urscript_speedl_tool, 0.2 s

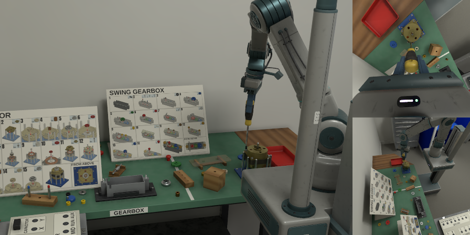R 290 574 1601, -5 100 1, -34 -1 -94, 31. Base. Camera 846, 1 36 93, 100 -2 0

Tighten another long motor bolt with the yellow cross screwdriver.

speedl(in_tool([-0.003, -0.005, -0.003, -0.12, 0.00, -2.04]), a=5)
rq_move(204)
set_base([0.000, 0.000, 0.00])
